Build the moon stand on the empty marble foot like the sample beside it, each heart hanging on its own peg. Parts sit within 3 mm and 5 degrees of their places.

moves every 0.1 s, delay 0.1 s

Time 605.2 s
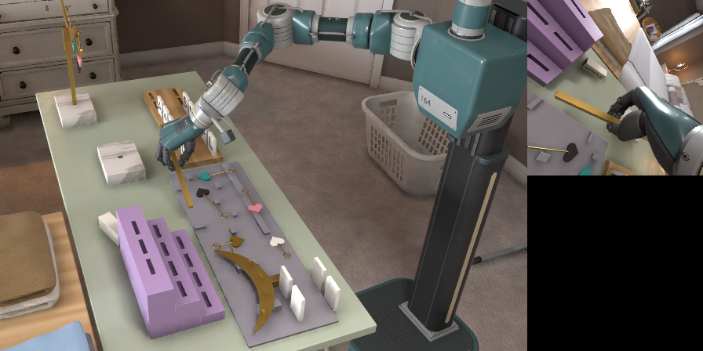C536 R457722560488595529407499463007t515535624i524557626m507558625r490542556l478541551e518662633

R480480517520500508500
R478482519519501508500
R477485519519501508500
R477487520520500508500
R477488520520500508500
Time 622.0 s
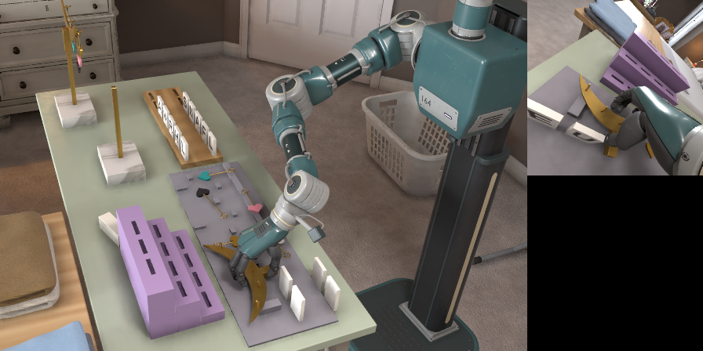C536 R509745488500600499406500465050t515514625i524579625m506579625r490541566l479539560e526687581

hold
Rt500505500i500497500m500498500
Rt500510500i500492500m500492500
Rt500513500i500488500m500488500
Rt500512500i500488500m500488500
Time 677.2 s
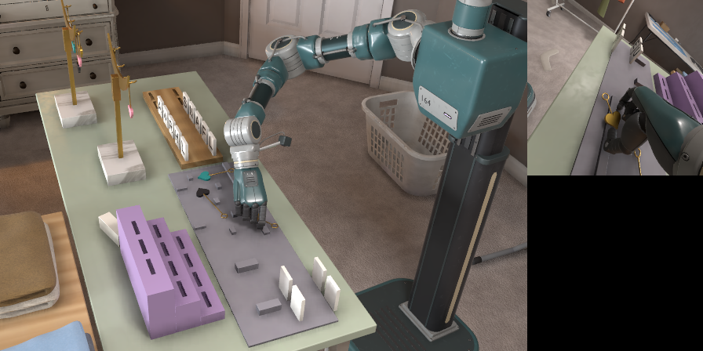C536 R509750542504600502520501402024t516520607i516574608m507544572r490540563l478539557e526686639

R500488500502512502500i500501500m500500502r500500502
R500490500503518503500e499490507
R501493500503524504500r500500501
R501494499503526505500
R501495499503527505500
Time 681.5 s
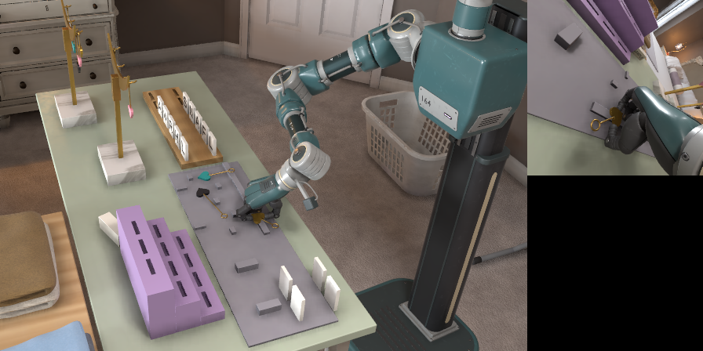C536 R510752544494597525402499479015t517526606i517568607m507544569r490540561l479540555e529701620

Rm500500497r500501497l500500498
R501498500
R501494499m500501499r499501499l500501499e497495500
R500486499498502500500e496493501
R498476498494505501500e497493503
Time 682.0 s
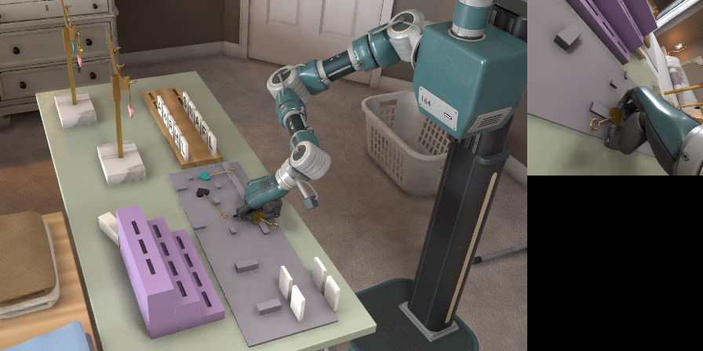C536 R510751544494597525402499479015t517526606i517569608m507544565r490541558l479540553e528700620

R494463496488511502500e497493504
R490453494483516502500e496492504
R486451492480518502500e496493503
R483454492478519503500
R480456493478520503500
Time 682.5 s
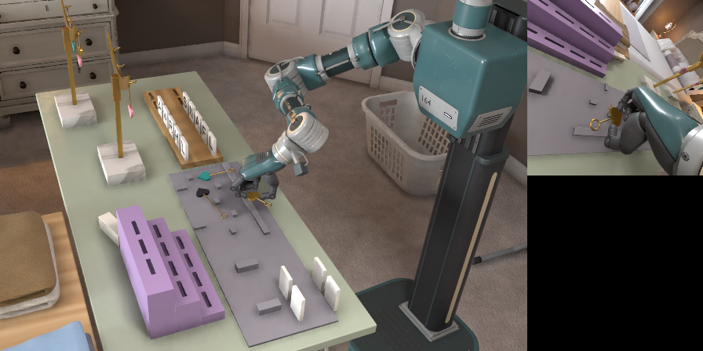C536 R505731541495600502400495501016t517525606i517568608m507545565r490541558l479541552e526696622

R479458494478520503500t500503499r500501500
R477459496478519503500
R475461498478519504500e498496500
R472463502478520504500
R470465505478520503500
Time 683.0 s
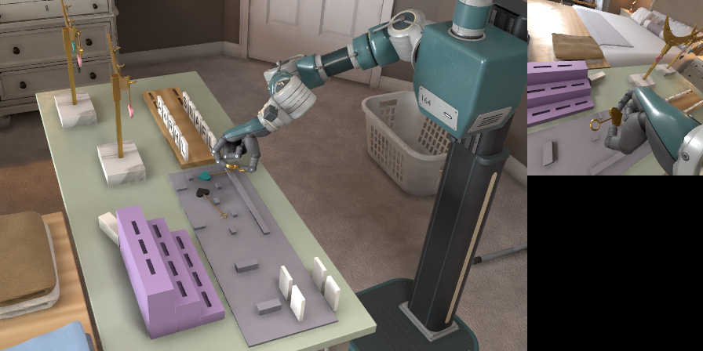C536 R492709537485592464408500539016t517525606i517568608m507545565r490542558l479541552e525695621

R470468510478520503500
R469471514478520504500t501504499i501495498m500500499r500501499
R468476520478520504500t501505499l500501499
R468481525478519503500t500506498i501494497m500500498e505504513
R468486529478519503500t500507498i501493498r500500499e506505516
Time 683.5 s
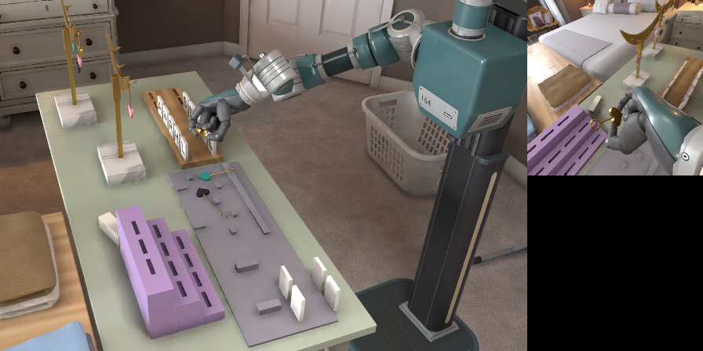C536 R473692542463570440428519566016t517525606i517568607m507545564r490543557l478541552e526696622

R469491532478520503500t500506498i501494498e509508515
R471496535478520504500e511511514
R472500536478520504500e513513514
R473503537478520503500e513514511
R473505536479520503500e514519501
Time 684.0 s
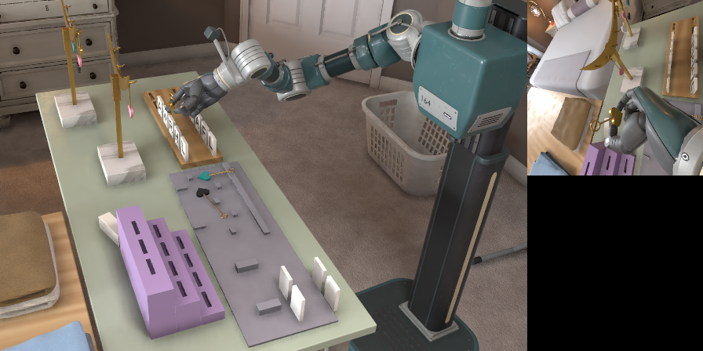C536 R455686559437541434453547575015t517526606i517568607m507545563r490543556l478542551e531700631

R473508532480518503500e516527484
R473510526482516503500t501507498i501493498e515529469
R478508518487513502500e511522468
R486506511491509501500t501509497i501492497e506513474
R494502505e503507485
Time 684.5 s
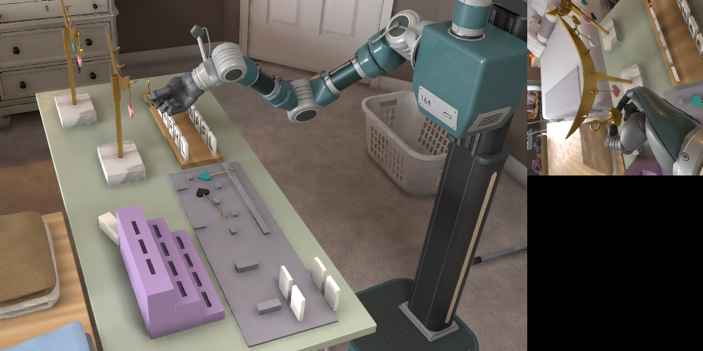C536 R438690575417518447473570566015t517526606i517568608m507545563r490543556l478542551e538712622

Rt501507498i501493497
R501498499t501504499i501495498
Rt501503499i501496499m500500501
hold
Rr500500501l500499501
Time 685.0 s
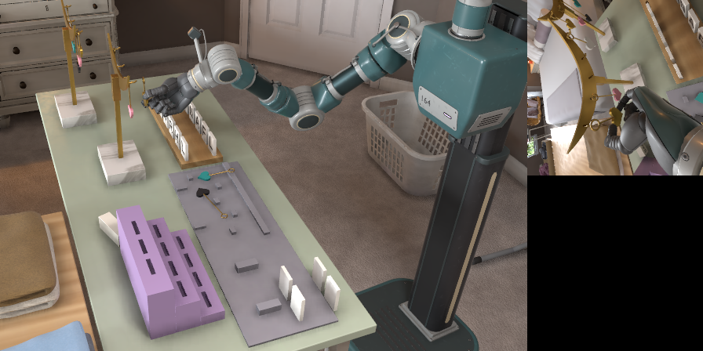C536 R436690577415516449475573564015t518526606i517568608m507545563r490543556l478542551e539714618

R502498499m500500501
R502498498
hold
hold
hold
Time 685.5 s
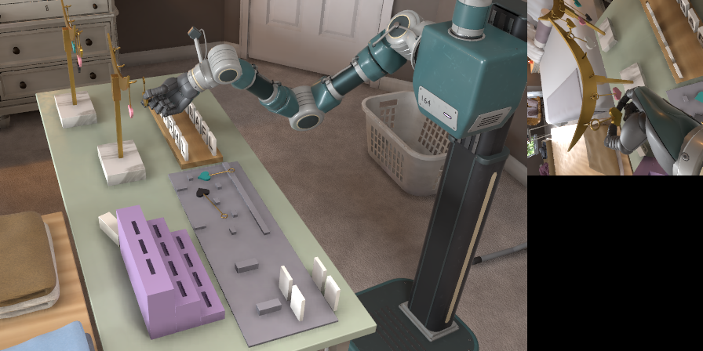C536 R436690576415516449475573564015t518526606i518568608m507545564r490543557l478541552e539714618

R499499500500501502500
R496498499500502504500e502503491
R493499497500503503500e501503485
R490500496500502502500e498500485
R490500496
R491501497
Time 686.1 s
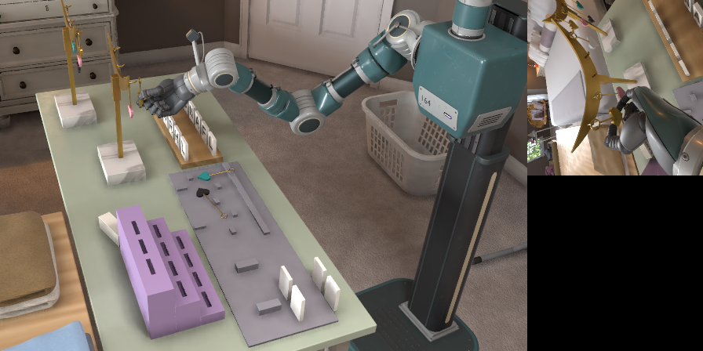C536 R433690575413512452474572565015t518526606i518568608m507545564r490543557l478541552e539715613

R494501497
R496501497
hold
hold
hold
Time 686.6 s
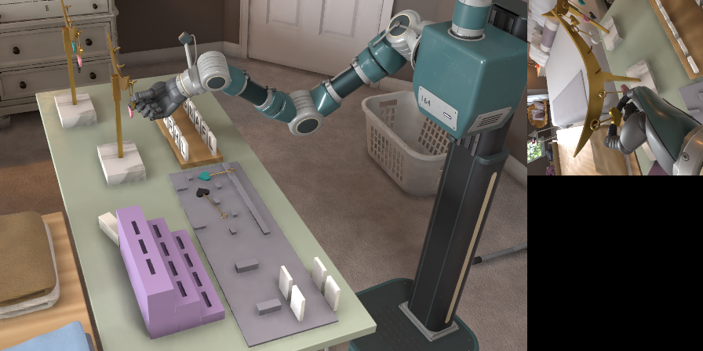C536 R429691574413512452474572565015t518526606i518568608m507545564r490543557l478541552e538713611

hold
hold
R501499500
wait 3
R501500500
R501501500t499502500i500496499
Rt500501500i500499500
Rt500499500i500501500
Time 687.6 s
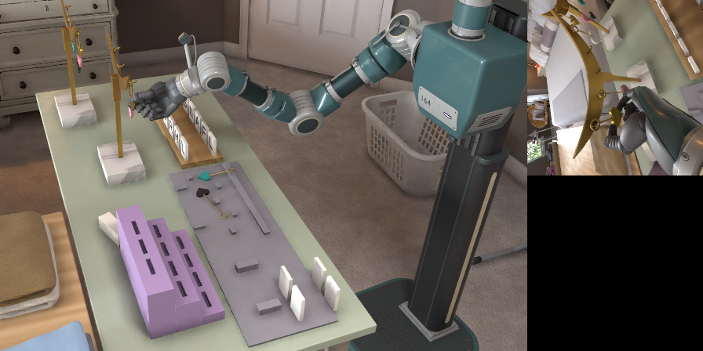C536 R429691574413512452474572565016t517526607i517568608m507545564r490543557l478541552e538713611

Ri500501500
Rt500498500i500502500
Rt500497500i500502500
Rt500495500i500504500m500500502r500499501l500500501
Rt499497500i499503499m500499505r500498504l500500503
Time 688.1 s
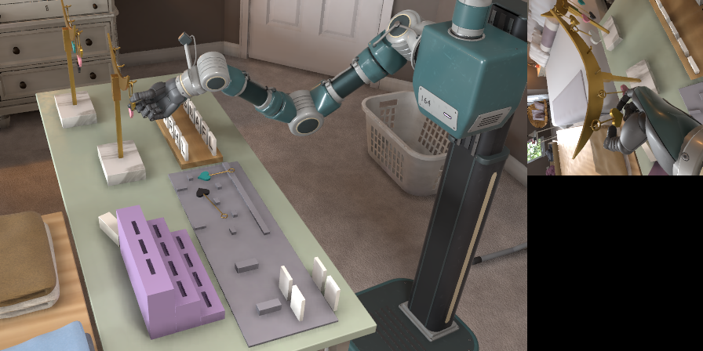C536 R429691574413512452474572565020t517523607i517571608m507545564r490543557l478541552e538713611

Rt499498500m500499507r500500504
Rr500500504l500500503
Rm500500504r500501503l501498503
Rm500500503r500500502l501498503
Rr500500502l501499503
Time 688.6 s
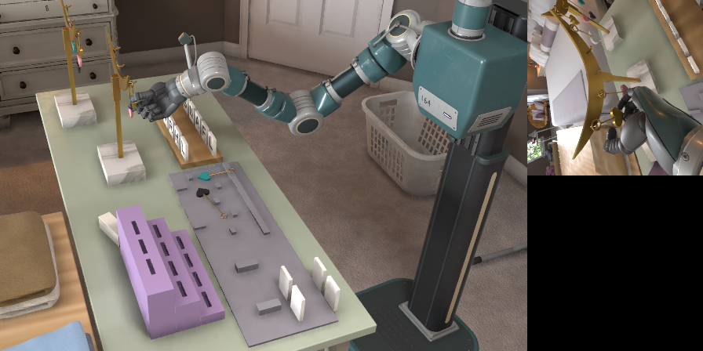C536 R429691574413512452474572565024t517520607i516574607m507544572r490542563l478540557e538713611

hold
Rr500499501
Rr500499501
R504499500
R508499502501499500500r500499501
R515497506502497501500
R521494511504495502500t500499500i500502500
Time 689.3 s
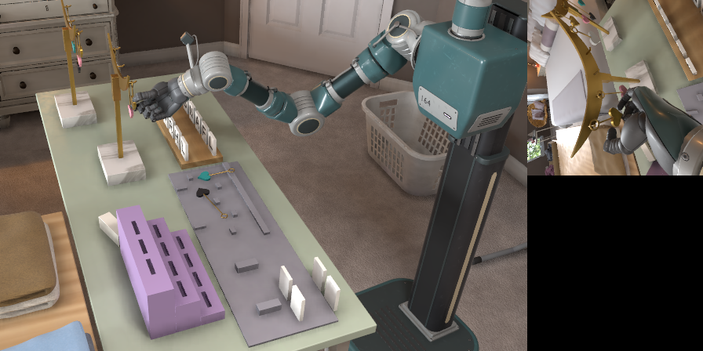C536 R431691575414512451473571565024t517520607i516574607m507544574r490540566l479539559e539714612

R525488517508489504500
R527484522513484506500i500501500e513500549
R525481524515480507500e513493557
R523481522516479507500e513488556
R521481520517479508500e514483555
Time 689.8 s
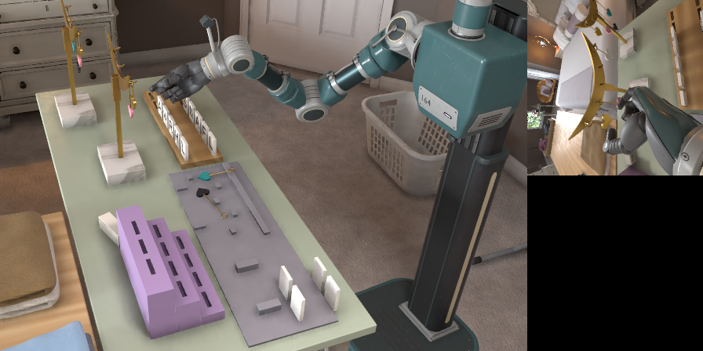C536 R444684585427516433450554568026t517519607i516575608m507544574r490540566l479539559e545716632

R521482519517479508500
R522485520516478508500
R523489519516478507500
R524495516516479507500
R523502512516479508500
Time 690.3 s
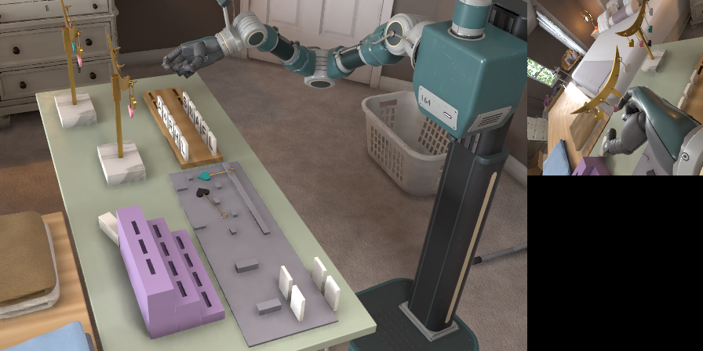C536 R456678595454531417419525553026t517519607i516575608m507544574r490540566l479539559e553704660

R521510507517479508500
R518517503517479508500
R515523499516479508500
R512526497516479507500
R510527494517479507500
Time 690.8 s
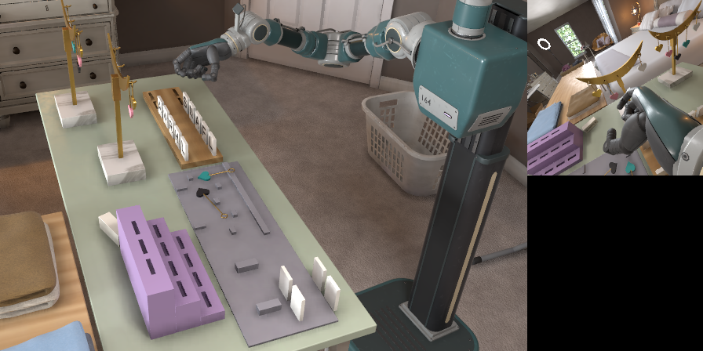C536 R466687598481551416402499521026t517519607i516575608m507544574r490540566l479539559e563696674

R508528492517479508500
R507529491517479508500
R506529490517479508500
R505529489517479508500
R504529489517479508500
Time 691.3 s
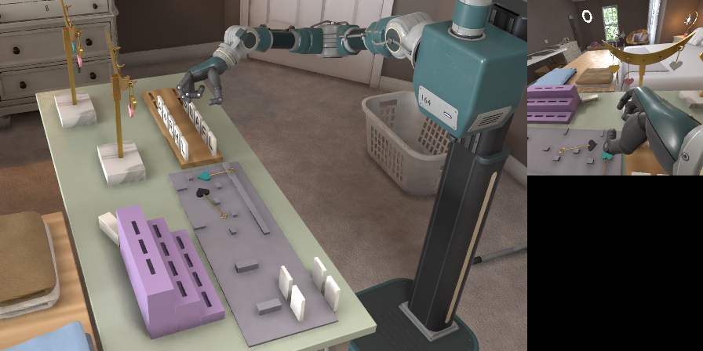C536 R470704594502574433403485480026t517519607i516575608m507544574r490540566l479539559e561690676

R504529489517478508500
R504529489517478508500
R504529489517479508500
R504530490517480507500
R503531490517479507500
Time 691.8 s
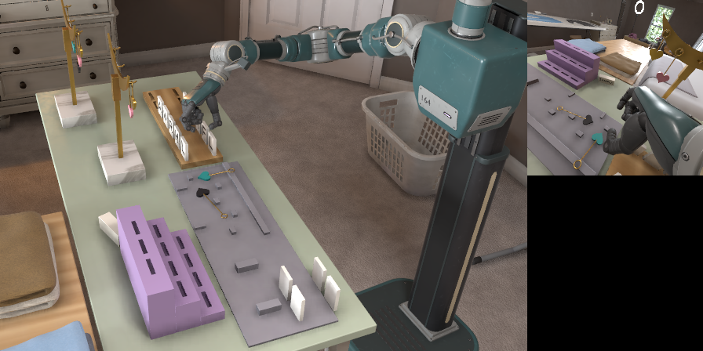C536 R472721590511592461422484440026t517519607i516575608m507544574r490540566l479539559e553691670

R503531490516479508500
R503532491516480508500
R503532493515481507500
R503526494512485505500
R503518496508490504500
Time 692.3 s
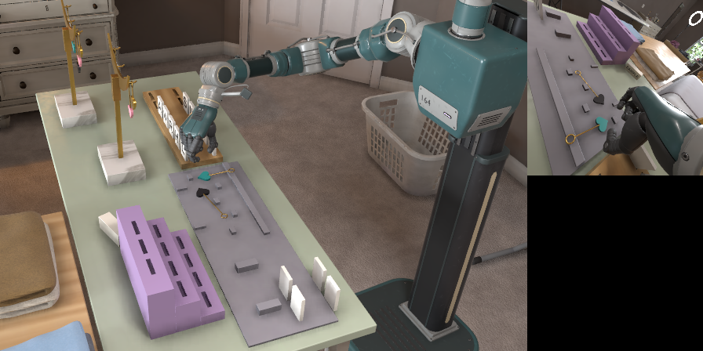C536 R473739587506600492451496413026t517519607i516575608m507544574r490540566l479539559e546696661

R502508499504495503500
hold
R501499499
hold
hold
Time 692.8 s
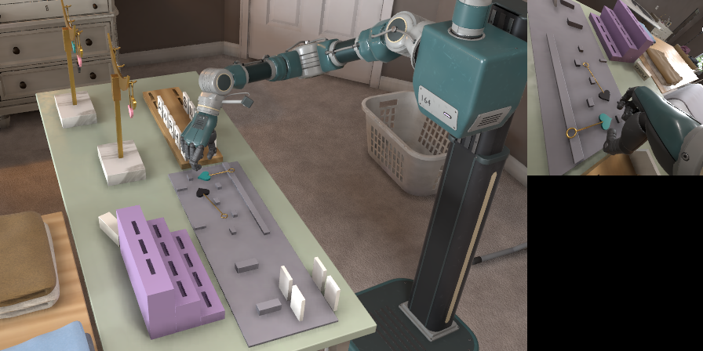C536 R473742586503600498457499410026t517519607i516575608m507544574r490540566l479539559e545697659

hold
R501506500500501499500
R501513500
R502521500500501499500
R502524500500501499500
R502519500
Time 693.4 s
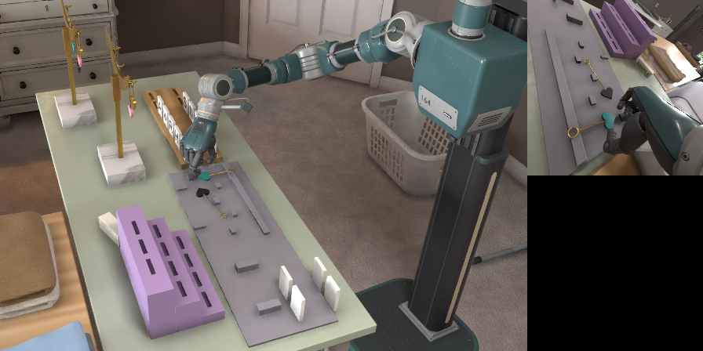C536 R473747586505600498456500410026t517519607i516575608m507544574r490540566l479539559e546699657

R501510500
R501503500
hold
Rt500503500i500498501
Rt501508500i501492501
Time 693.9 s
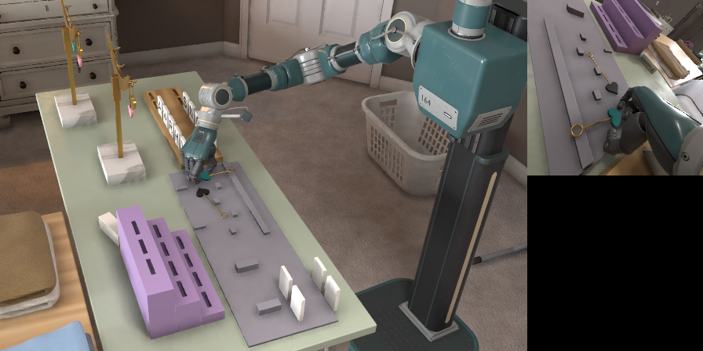C536 R473753587505600498456500410025t516519606i516575607m507544574r490540566l479539559e546701656

Ri500496500
Rt500502499i500498499m500500499r500500499l500500499
Rt500504498i501496498m500500497r500500497l500500497
Rt500505498i501493498l501500497
Ri501494499m500500497r500500497
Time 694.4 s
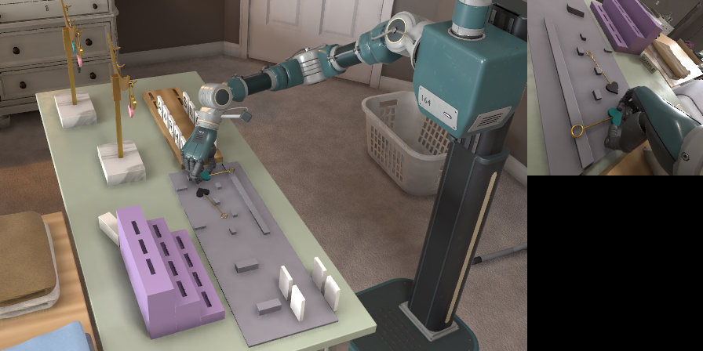C536 R473753587505600498456500410015t517526605i517569606m507544572r490540564l479539558e546701656

Rt501505499m500500497r500500497l501501498
Rt500503500i500497500m500500497l501500498
Rt500502500i500498500m500500497r500500497l500500498
Rm500500497l500500498
Rm500500497r500501498
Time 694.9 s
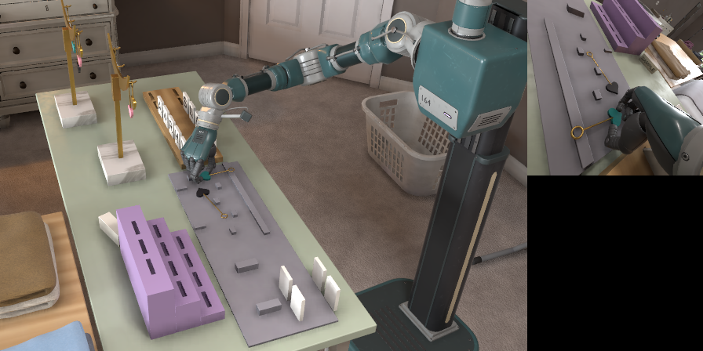C536 R473753587505600498456500410015t517526606i517569607m507544567r490540560l479540554e546701656

R501498500m500501498l500501499
R501495499501500500500
R500490497502498501500t501504499i501496499r499501499l500501499
R499484495504495502500
R497479491509490503500
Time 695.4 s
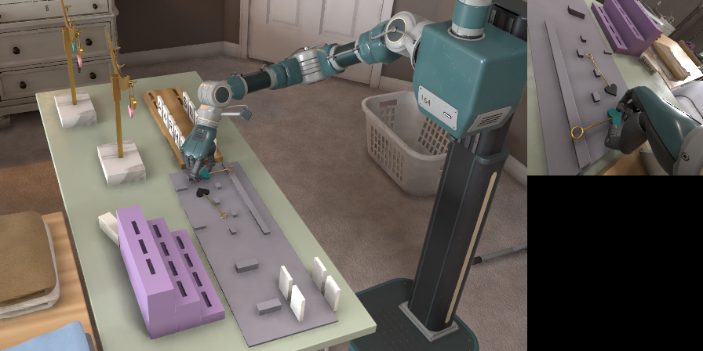C536 R473750586505600500458502409015t517526606i517569607m507545565r490541558l479541553e546701656

R495474488514484504500
R493475487517481505500
R491477489518479506500
R490479494518478507500
R489480497518478507500
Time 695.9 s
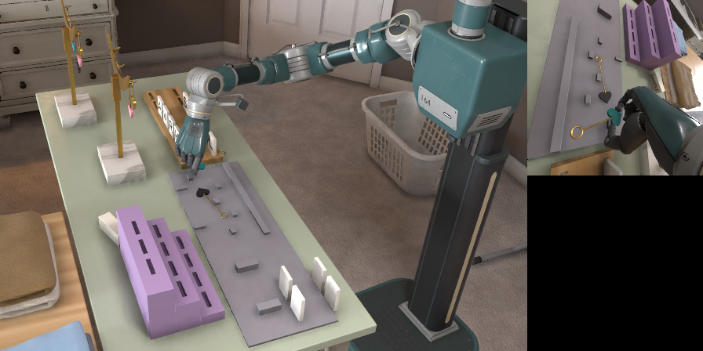C536 R468738582490596526487525404015t517526606i518569607m507545565r490541558l478541552e535695647

R489481501519479506500
R489482503519479506500
R489483506519478507500
R489484507519478507500
R489484509519479506500
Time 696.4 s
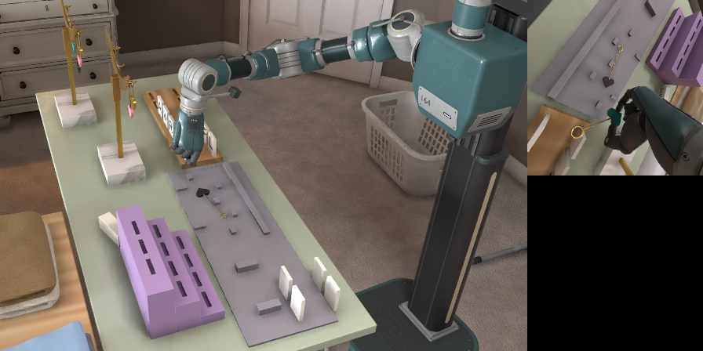C536 R460728584463579548518557420015t517526606i518569607m507545565r490541558l478541552e526688638

R488485510518479506500
R488486512518478507500
R489486514519478507500
R489487514519479507500
R489487514519479506500
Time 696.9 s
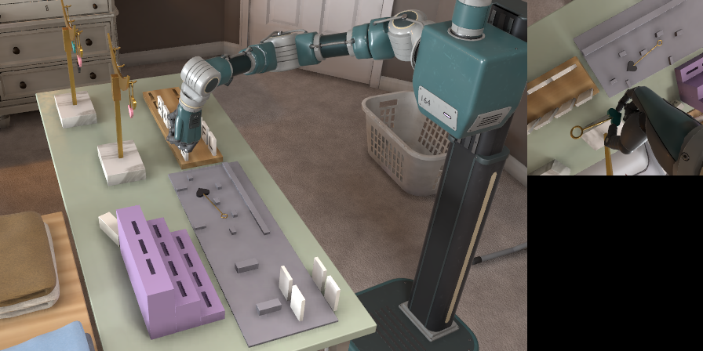C536 R452720590433555550535583455015t517526606i518569607m507545565r490541558l478541552e523682636

R488488515519479506500
R488488516518478507500
R488488516518478507500
R488488516519478506500
R487489516519479506500
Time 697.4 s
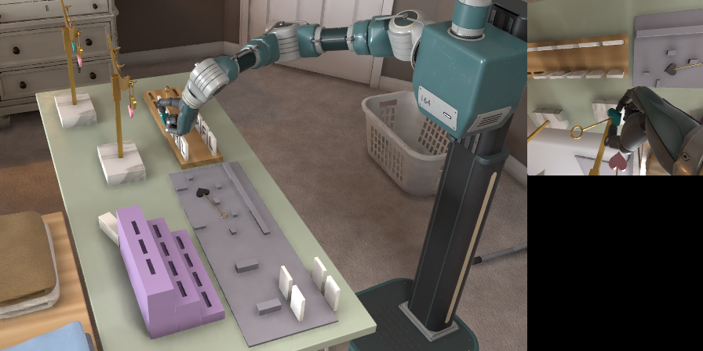C536 R444713598410530533532595500015t517526606i518569607m507545565r490541558l478541552e524677643

R486489517519479507500
R486489518519478507500
R485489518519478506500
R484489516518479506500
R483489515518479507500
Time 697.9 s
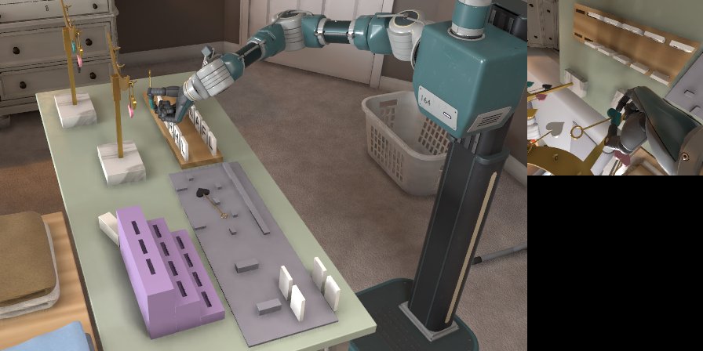C536 R434707606401512501511590543015t517526606i518569607m507545565r490541558l478541552e529673653

R480490513518479507500
R479492511517481506500r500501500
R483493507512486504500t500504499i500495498m500500499r500501499
R489495504508491502500t500505499i500494498l500501499
R495497502504495501500i500495498m500500498r500501498
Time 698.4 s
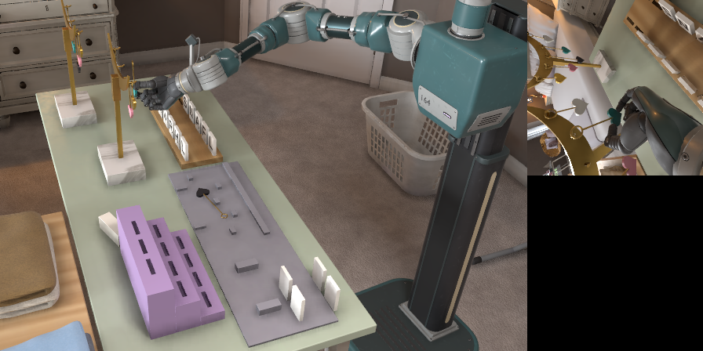C536 R424703610404505471484574565015t517526606i517568607m507545564r490542558l478541552e532670659

Rt500503500i500496499m500500499r500501499
Rm500500501
R502499499r500500501l501499501
Rt501504499
R499499498500501501500
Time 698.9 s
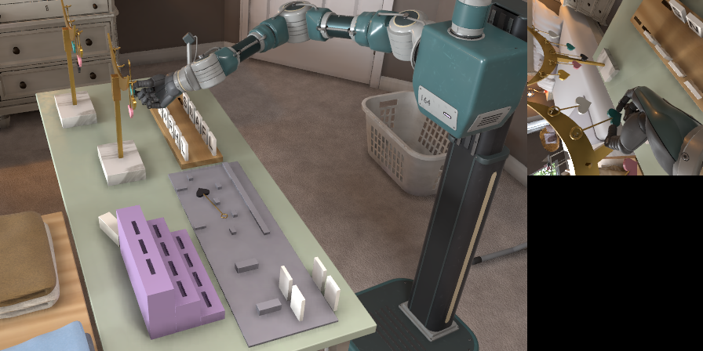C536 R423703610405505468482573566015t517526607i517568608m507545564r490543557l478541552e533669660

R497500497500502502500
R494501496500502502500
R492501496
R492501496
R493501496
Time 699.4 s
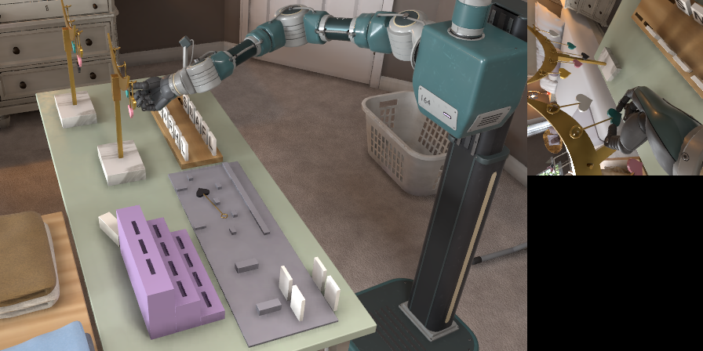C536 R419703609405503470482573566015t518526607i517568608m507545565r490543558l479541552e531671657

R495500497
R497500497
hold
hold
R501499500
hold
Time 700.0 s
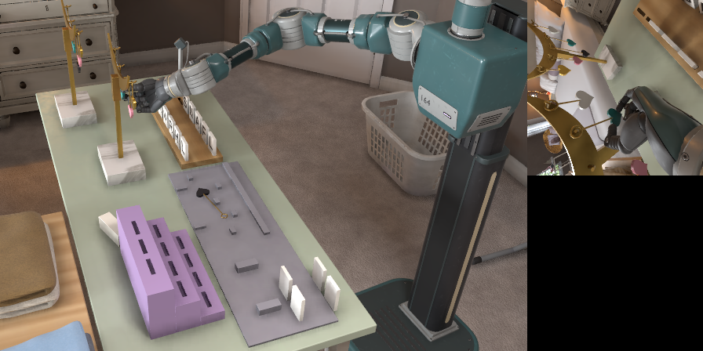C536 R417704608405503470482573566015t518526607i517568608m507545565r490543558l479541552e529672654

hold
R501499499501500501500t500503499i501497499m500500501
R501500500r500499501l500500501
R501502500502500501500t500502499m500499502
Ri500498499
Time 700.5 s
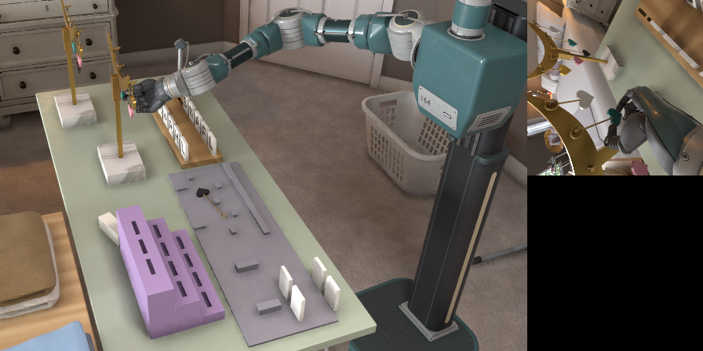C536 R416704608405502470481572567015t518526607i517568608m507545565r490542558l479541552e529672654

R501501500t500501500i500499500m500500499r500501500
Rt500499500i500501500r500501499l500500499
Ri500501500
Rt500498500i500502500
Rt500497500i500503500
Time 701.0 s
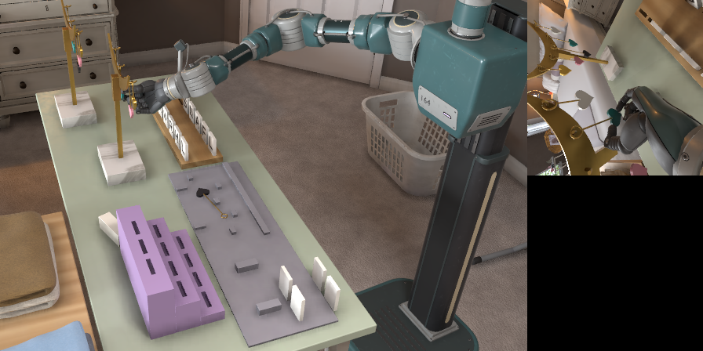C536 R416705608405502470481571568017t518525607i517570608m507544565r490542558l478541552e529672653

Rt499496500i499504500
Rm500500504r500499502l500500502
Rm500500506r500498504l500500503
Rm500500506r500500504l500499503
Rm500499505r500500504l500500503
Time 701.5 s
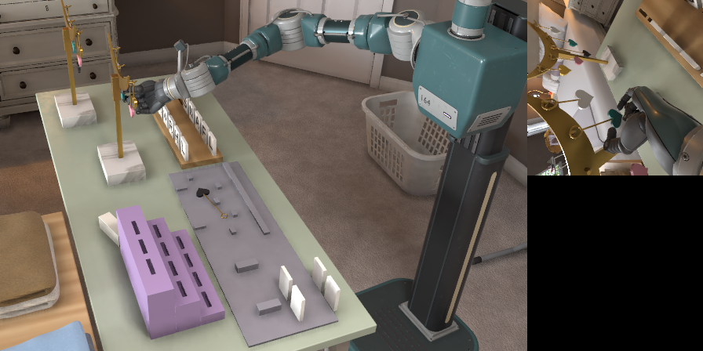C536 R416705608405502470481571568023t517520607i516574608m507544568r490541560l478541554e529672653

hold
Rm500500502r500500502l500500502
Rr500500502
hold
R502498500r500499501l501500501
R505498500r500499501l501499502
R508499501500501500500
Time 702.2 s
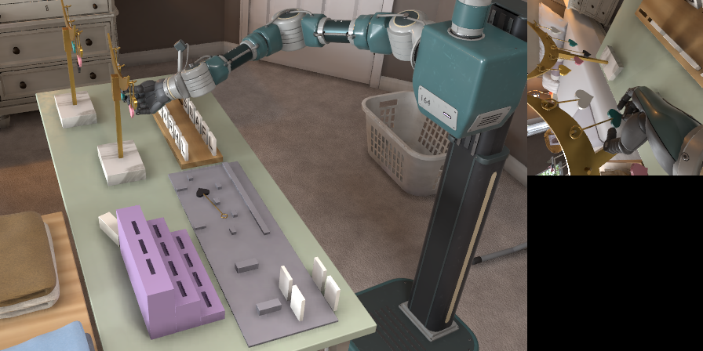C536 R416705608405502470481571568024t517520607i516574608m507544574r490541565l478540558e529672653

R515500502498502499500
R521501501496505498500t500498500i500501500
R527502497491510497500
R529504490487515495500
R528506486483518493500
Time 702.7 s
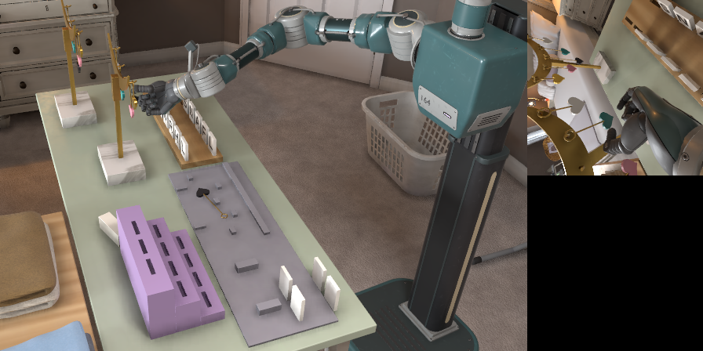C536 R425706609403504478488576564025t517519607i516575608m507544574r490540566l479539560e531672657

R524507483481520492500e490502485
R522507482481521491500e488503481
R520507481481521491500
R519507481481521491500
R519507482481521492500
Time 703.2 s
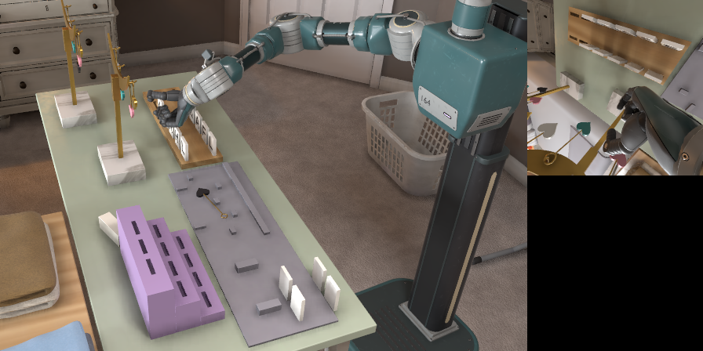C536 R437710602402518511520592534026t517518607i516575608m507544574r490540566l479539560e527674649

R518507481481521492500
R517507481482521492500
R516507481482521492500
R516508481481521491500
R516508482481521491500
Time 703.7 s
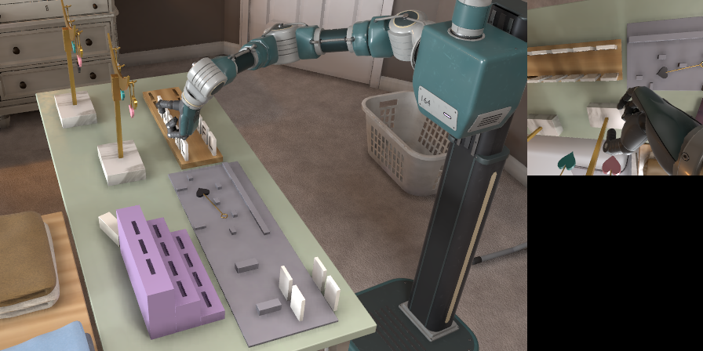C536 R447715594417541537541591489026t517518607i516575608m507544574r490540566l479539560e523678639

R516508483481521492500
R515509483481521492500
R515509482481520492500
R514510483481520492500
R514510484481521492500
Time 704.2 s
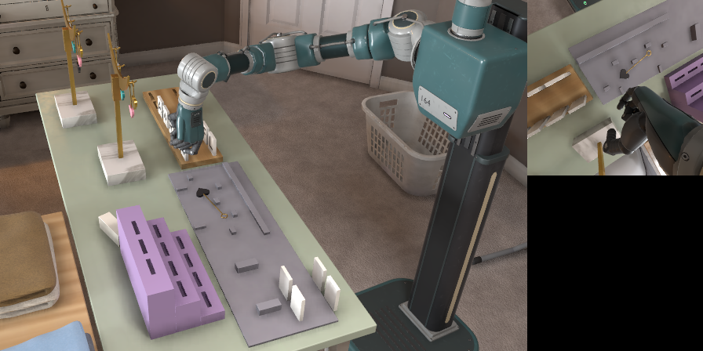C536 R456721585443569545541571443026t517518607i516575608m507544574r490540566l479539560e523683634

R514511484482521492500
R513511484482521492500
R513512485481521492500
R513513486481521492500
R512514487481520492500
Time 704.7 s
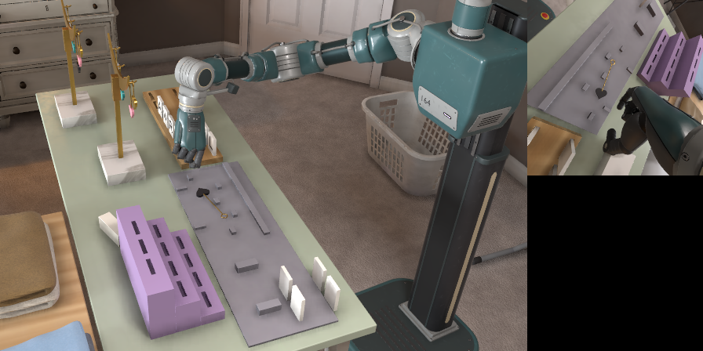C536 R464729576473590534521540411026t517518607i516575608m507544574r490540566l479539560e526690635

R512516488481520492500
R511519489482520493500
R509521491484519493500
R507518493488514494500
R505512495492509497500
